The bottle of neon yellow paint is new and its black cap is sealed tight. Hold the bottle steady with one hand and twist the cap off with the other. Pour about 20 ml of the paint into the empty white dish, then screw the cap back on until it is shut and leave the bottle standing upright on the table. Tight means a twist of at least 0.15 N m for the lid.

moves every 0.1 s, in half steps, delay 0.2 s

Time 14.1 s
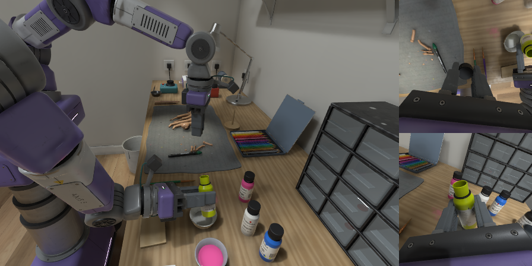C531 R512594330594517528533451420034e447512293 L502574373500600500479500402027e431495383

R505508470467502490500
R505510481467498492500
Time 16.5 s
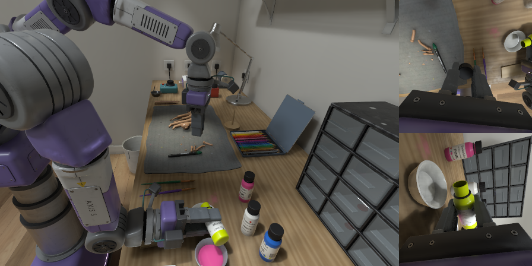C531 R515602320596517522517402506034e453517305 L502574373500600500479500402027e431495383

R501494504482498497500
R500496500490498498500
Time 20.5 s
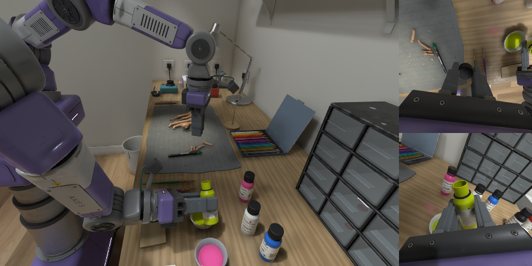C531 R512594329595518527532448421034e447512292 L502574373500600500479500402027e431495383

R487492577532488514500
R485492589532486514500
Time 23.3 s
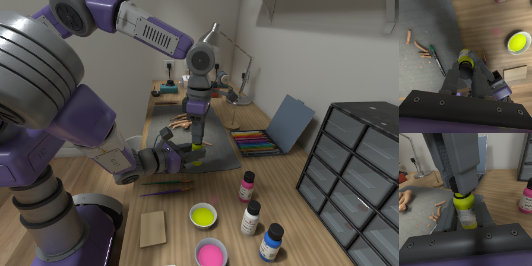C531 R505591375579518559560500420034e452516303 L502580373500600500479500402027e432498382

hold
L500504500500528498500
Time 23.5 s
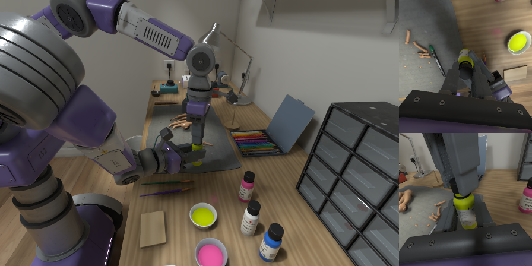C531 R505591375579518559560500420034e452516303 L502580373500600500479500402027e432499383

L500504500500558498500
L500504500500582500500
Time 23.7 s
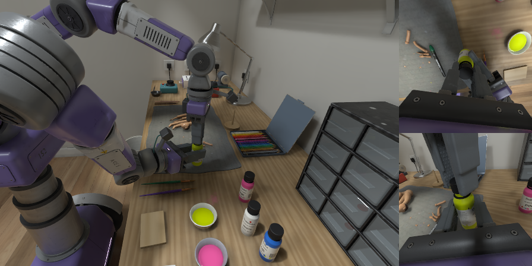C531 R505591375579518559560500420034e452516303 L502580373500600500479500402027e432499383

L500504500500598500500
L500504500500608498500
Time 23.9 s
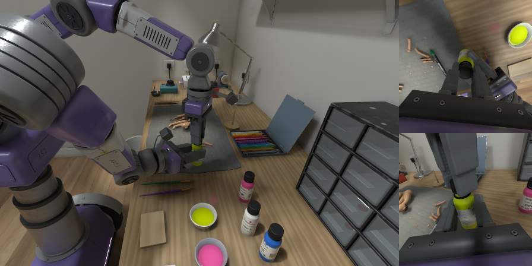C531 R505591375579517559560500420034e452516303 L502580373500600500460500408027e432498383

L500504500500610498500
L500504500500608500500
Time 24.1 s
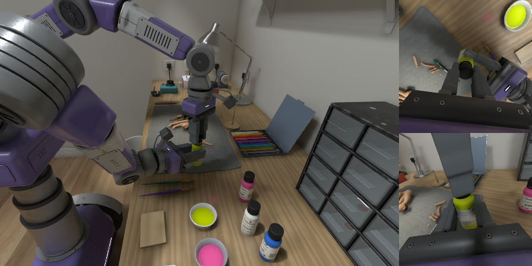C531 R505591375579518559560500420034e452516303 L502581373500600500439500421027e433498385

L502504500500608500500
L500504500500608500500
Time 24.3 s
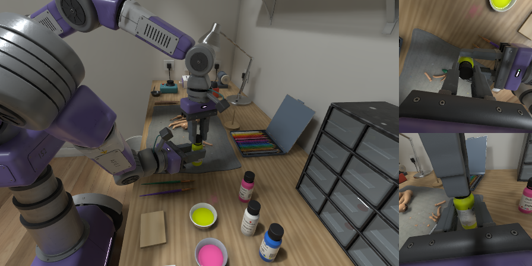C531 R505591375579517559560500420034e452516303 L502580373500600500408500460027e433497387

L500504500500608498500
L500504500500608500500
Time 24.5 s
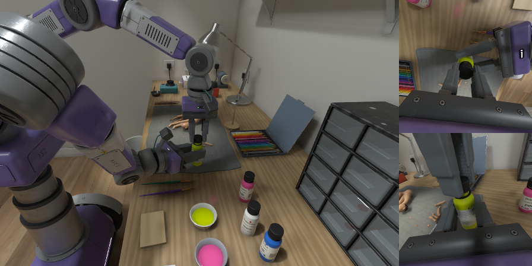C531 R505591375579518559560500420034e452516303 L502581373500600500400500498027e434497389

L500504500500608500500
L500504500500608500500
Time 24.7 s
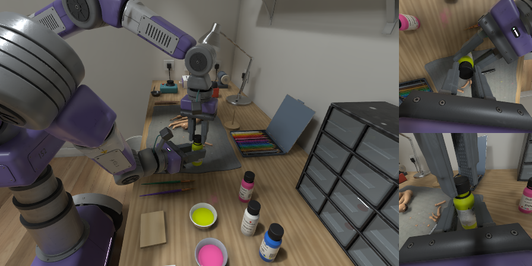C531 R505591375579517559560500420034e452516303 L502581373500600500407500536027e434496391

L500504500500610500500
L500504500500610500500
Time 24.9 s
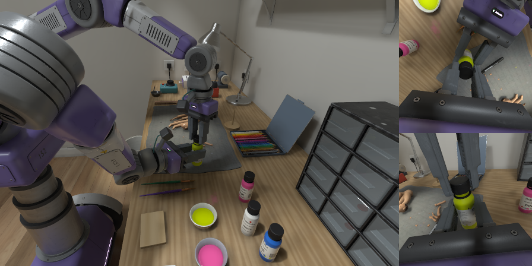C531 R505591375579518559560500420034e452516303 L502581373500600500428500569027e435496393

L500504500500608500500
L500504502500608500500
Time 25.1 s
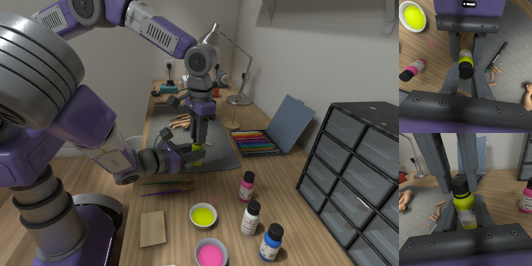C531 R505591375579518559560500420034e452516303 L502581373500600500451500587027e436496395

L500504500500608500500
L500504500500608500500
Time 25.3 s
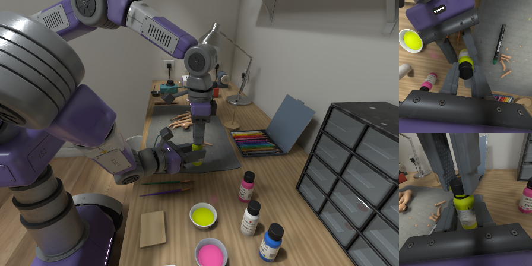C531 R505591375579518559560500420034e452516303 L502581373500600500489500599027e436497397

R500498500 L500504500500608500500
L500504502500610498500
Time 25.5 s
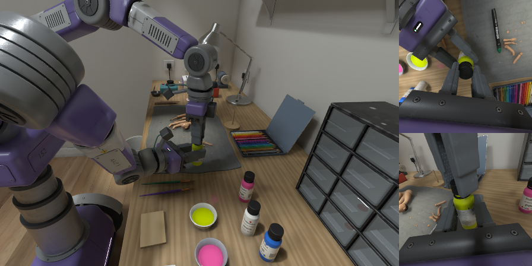C531 R505591375579518559560500420034e452516303 L502581373500600500537500593027e437497399

L500504502500610498500
L500504500500608500500
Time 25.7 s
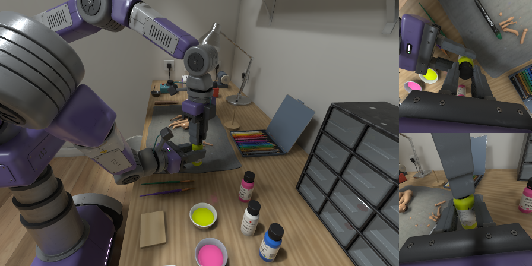C531 R505591375579518559560500420034e452516303 L502581373500600500570500572027e437498401

L500506500502608500500
L500504500502608500500
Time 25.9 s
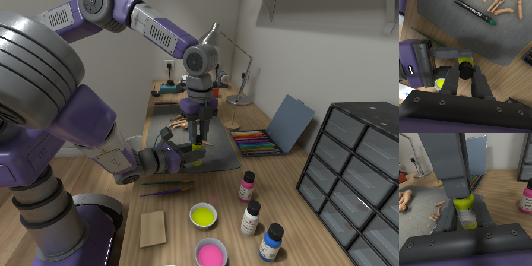C531 R505591375579517559560500420034e452516303 L502581373500600500592500539027e438498403

L500504502500608500500
L500504502500608498500
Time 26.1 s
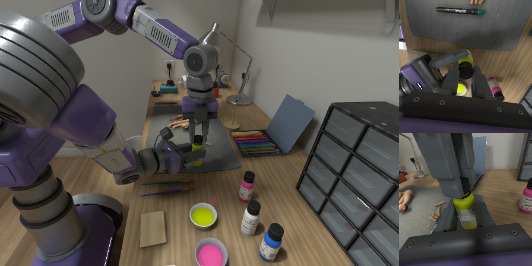C531 R505591375579518559560500420034e452516303 L502581373500600500599500511027e438499404

L500504502500610498500
L500504500500610500500
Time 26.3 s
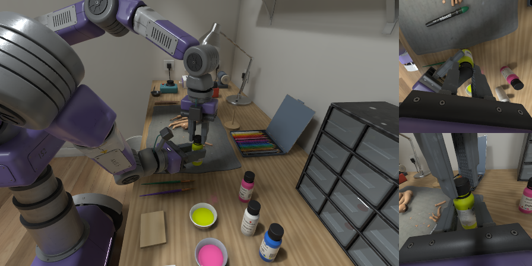C531 R505591375579518559560500420034e452516303 L502581373500600500593500463027e439500406

L500506500500606500500
L500504500500598498500
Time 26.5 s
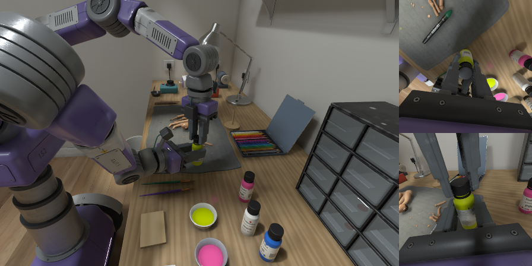C531 R505591375579517559560500420034e452516303 L502581373500600500571500430027e439500407

L500504502500586498500
L500504500502572500500
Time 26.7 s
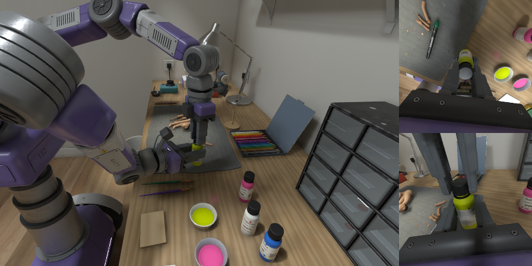C531 R505591375579518559560500420034e452516303 L502581373500600499539500408027e440502409

L500504500502560500500
L500504500500548498500
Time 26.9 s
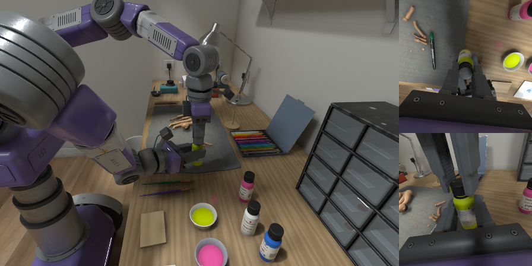C531 R505591375579517559560500420034e452516303 L502581373500600499508499400027e440502410

L500504502500536498500
L500504502500526500500
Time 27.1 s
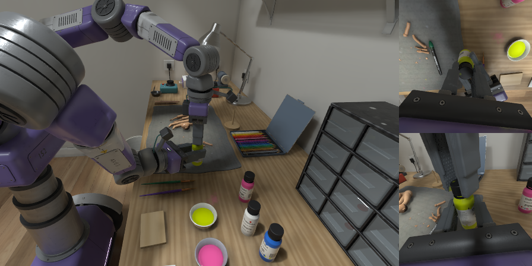C531 R505591375579517559560500420034e452516303 L502581373500600500487500401027e440503410

L500504500500522500500
hold
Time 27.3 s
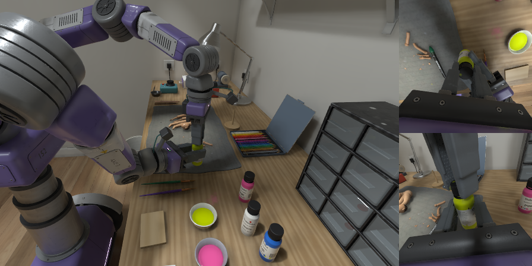C531 R505591375579517558559500420034e452516303 L502581373500600500475500403027e440503411

hold
hold
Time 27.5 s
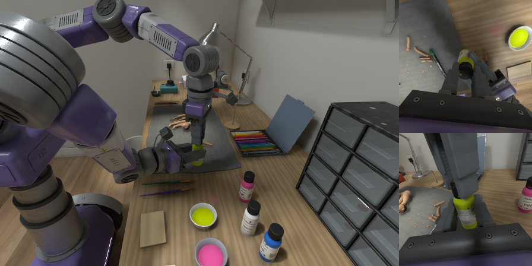C531 R505591375580518558559500419034e452516303 L503581373500600500468500405027e440503411

L498504500500504500523
hold
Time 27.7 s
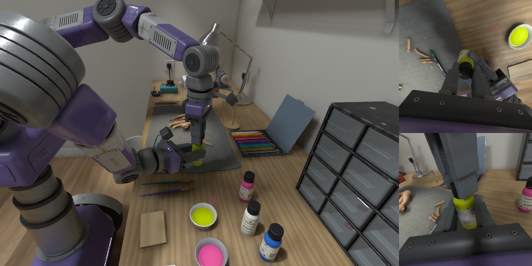C531 R505591375579518558559500419034e452516303 L503581373500600500467500406027e440503411

hold
hold
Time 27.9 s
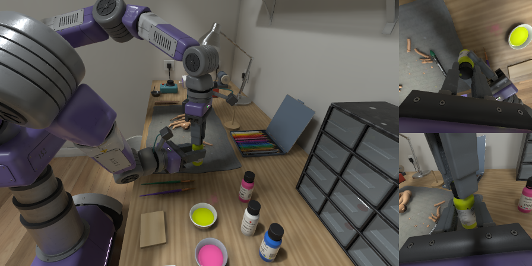C531 R505591375579518558559500419034e452516303 L503581373500600500467500406027e440503411

hold
hold
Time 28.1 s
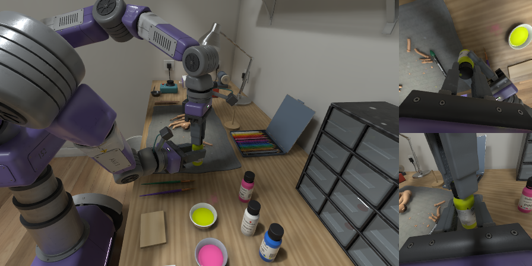C531 R505591375579518558559500419034e452516303 L502581373500600500467500406027e440503411

L500500500500502500500
hold
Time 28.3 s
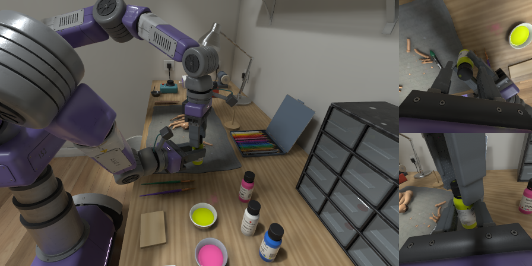C531 R505590375579517559560500420034e452516303 L502582373500600500466500406050e441503411

L500488500
L500470502
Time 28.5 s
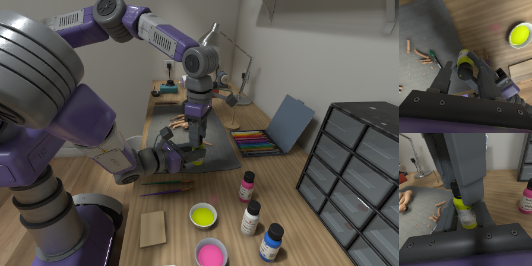C531 R505590375579517559560500420034e452516303 L502582373500600500465500406050e441503411

L496446511
L491428527
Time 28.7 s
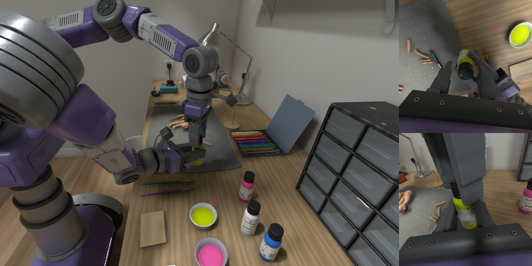C531 R505591375579517559560500420034e452516303 L502582373500600500465500406050e440503411

R509500497500502500500 L487422542
R526502488500506500500 L482428558
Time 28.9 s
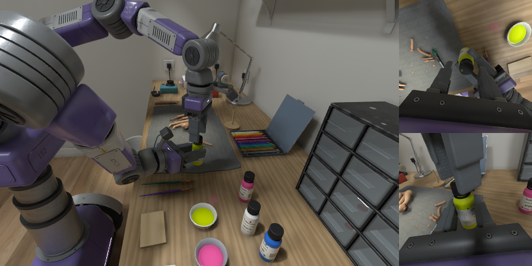C531 R505591375579518559560500420034e452516303 L502576374500600500465500406050e439500412

R548508480500510500500 L478438569
R568516471500514500500 L475448577
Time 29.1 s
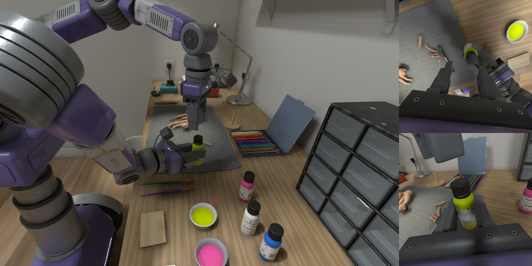C531 R505591375579517559560500420034e452516303 L501567378501600500465500406050e437494416

R572528468500516500500 L476462571
R562546470500514500500 L480474557
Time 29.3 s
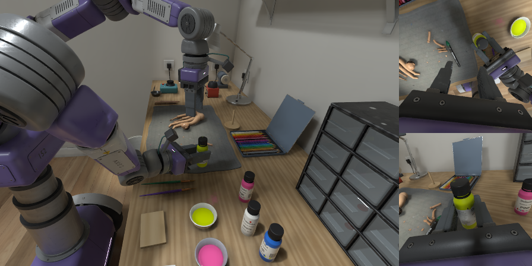C531 R510591373581517556557500418034e452517303 L498560385501600500465500406050e434488422

R544552477500510500500e508548515 L488486536
R524546488500506500500 L495494515
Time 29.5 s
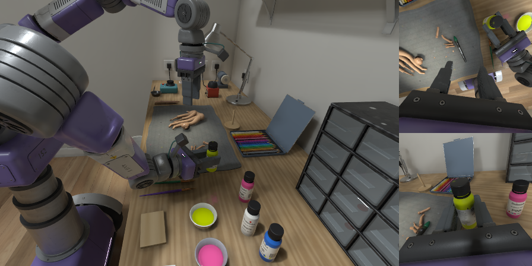C531 R518594369584517552552500415034e453520303 L496556393501600500465500406050e430483428

R509532497
R503520496
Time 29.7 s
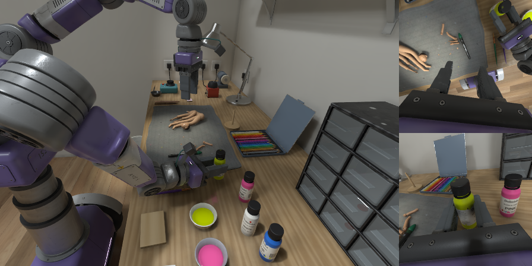C531 R523600367586517548549500413034e453526304 L494554398501600500465500406050e428481432

R500510498
R500504500
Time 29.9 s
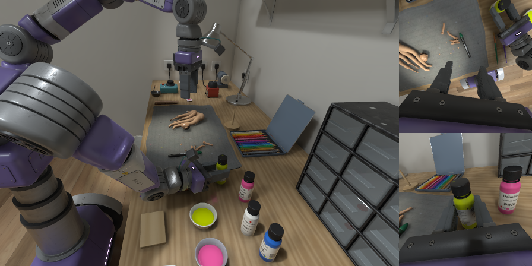C531 R525603366586517547548500412034e454529306 L494554398500600500465500406050e428482432

hold
hold
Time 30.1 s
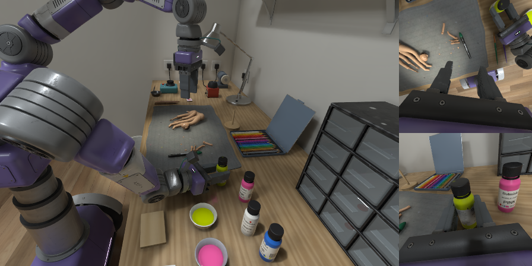C531 R525604366586517547548500412034e454530306 L494554398500600500465500406050e428482432

R500500500
hold
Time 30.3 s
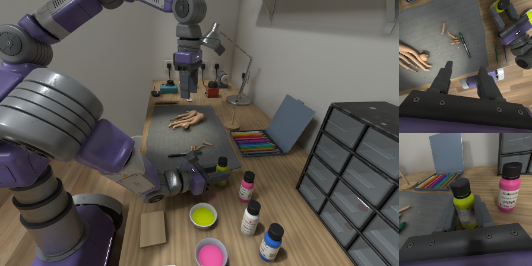C531 R525604366586517547548500412034e454530306 L494554398500600500465500406050e428482432

hold
hold
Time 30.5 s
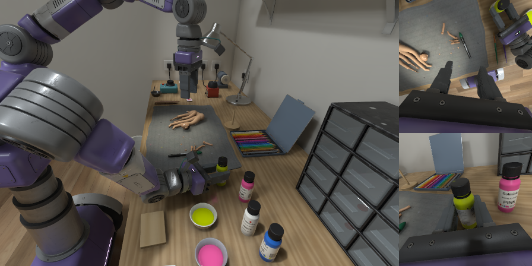C531 R525604366586517547548500412034e454530306 L494554398500600500465500406050e428482432

R500500500500500500530
hold
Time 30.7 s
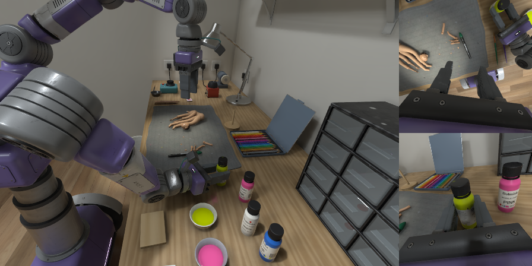C531 R525604366586517547548500412034e454530306 L494554398500600500465500406050e428482432

hold
hold
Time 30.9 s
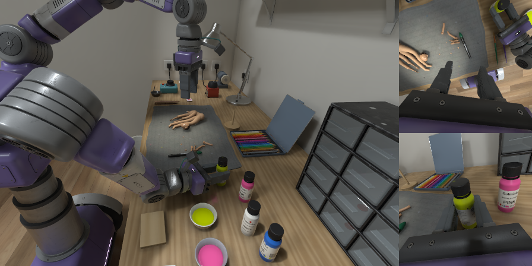C531 R525604366586517547548500412034e454530306 L494554398500600500465500406050e428482432

hold
hold
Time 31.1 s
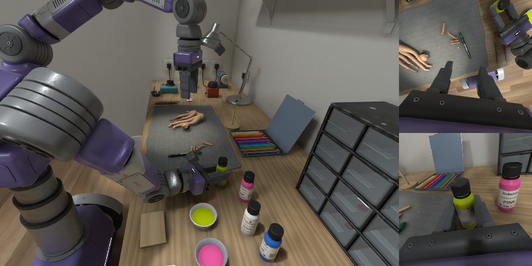C531 R525604366586517547548500412036e454530306 L494554398500600500465500406050e428482432

hold
hold
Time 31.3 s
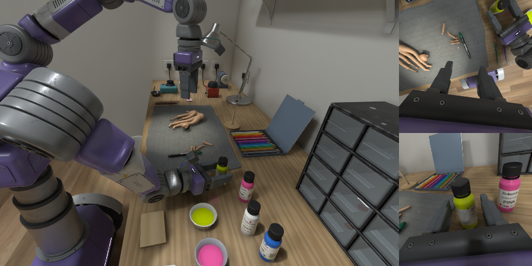C531 R525604366586517547548500412063e454530306 L494554398500600500465500406050e428482432

R494500497
R481496491
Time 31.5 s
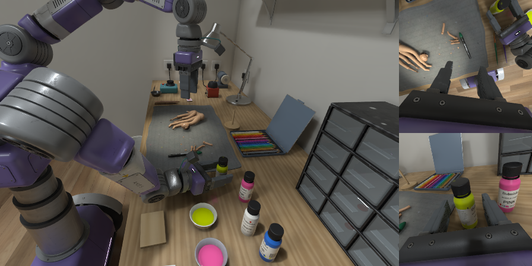C531 R525604366586517547548500412064e454530306 L494554398500600500465500406050e428482432

R467488482500500500504
R452476474
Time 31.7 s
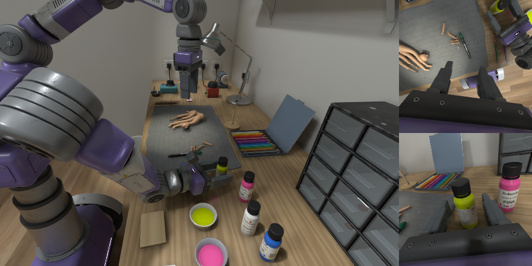C531 R524604366586517547548500412064e454530305 L494554398500600500465500406050e428482432

R447464469500500500512
R448452471
